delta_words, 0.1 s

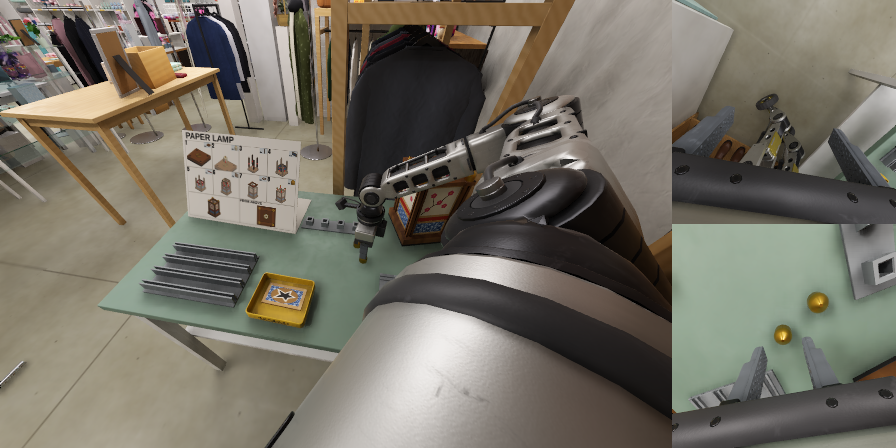R 86 515 415, 0 100 -1, 32 1 95, 42. L -410 242 -259, 0 100 0, -20 0 98, 110. Base. Head -50 45. Camera 574, 0 71 71, 100 0 0

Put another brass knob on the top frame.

R left 2 down 9 near 1 tipaway 1 ccw 5 L right 0 E501500
